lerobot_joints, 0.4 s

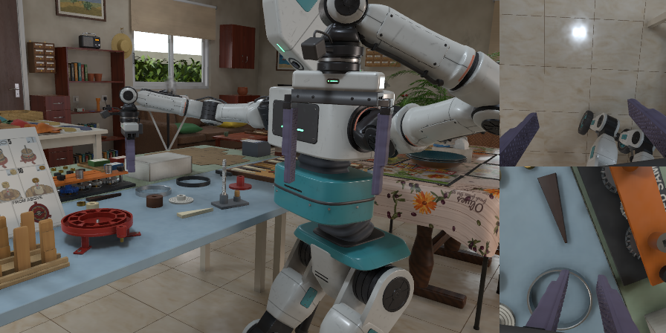R joints 66 78 -51 65 79 -102 -8, 404 -640 92, 0 1 -100, -13 -99 -1, 40. L joints 145 74 -115 101 -69 115 -117, 360 420 271, 0 0 -100, 56 -83 0, 128. Torso joints 290. Base. Camera 805 952 427, -48 -85 -20, -87 48 3
{"right_j1.pos": 65.7, "right_j2.pos": 78.3, "right_j3.pos": -51.0, "right_j4.pos": 65.2, "right_j5.pos": 79.4, "right_j6.pos": -101.8, "right_j7.pos": -8.1, "right_grip.pos": 31, "left_j1.pos": 145.3, "left_j2.pos": 73.8, "left_j3.pos": -114.6, "left_j4.pos": 101.4, "left_j5.pos": -69.2, "left_j6.pos": 115.2, "left_j7.pos": -116.6, "left_grip.pos": 100, "t1.pos": 290.2, "forward.pos": 0.0, "left.pos": 0.0, "turn_left.pos": 0.0}

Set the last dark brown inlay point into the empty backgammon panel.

{"right_j1.pos": 75.8, "right_j2.pos": 61.7, "right_j3.pos": -55.8, "right_j4.pos": 50.5, "right_j5.pos": 70.9, "right_j6.pos": -101.9, "right_j7.pos": -22.7, "right_grip.pos": 31, "left_j1.pos": 145.4, "left_j2.pos": 73.7, "left_j3.pos": -114.6, "left_j4.pos": 101.4, "left_j5.pos": -69.1, "left_j6.pos": 115.3, "left_j7.pos": -116.6, "left_grip.pos": 100, "t1.pos": 289.8, "forward.pos": -0.1, "left.pos": 0.0, "turn_left.pos": 0.0}
